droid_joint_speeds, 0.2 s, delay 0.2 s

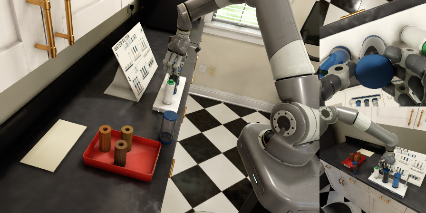R joints 71 42 7 81 -24 67 -135, 315 -589 1082, 0 0 -100, 59 81 0, 52, tips 0 -36 175, 30 26 176, 0 40 178, -30 26 176. Torso joints 891. Camera 517 470 1640, -12 -79 -60, -99 4 14

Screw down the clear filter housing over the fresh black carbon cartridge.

[-0.29, 0.01, -0.44, -0.01, 0.35, 0.00, 1.74, 0.75, 0.000, 0.009, -0.004, 0.000, -0.006, -0.001, 0.000, 0.000, 0.000, 0.000, -0.008, -0.003, 0.000]
